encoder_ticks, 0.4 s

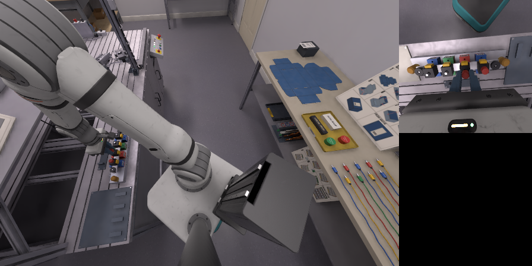R joints -20 25 124 0 31 -23, 464 146 115, 0 0 -100, -68 74 0, 17. Torso joints 517. Base. Camera -39 96 734, 28 -40 -87, -82 -57 0
1823,2337,3453,2052,2401,1784,17,517,0,0,2048

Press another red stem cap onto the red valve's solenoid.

1824,2353,3456,2052,2383,1783,0,517,0,0,2048
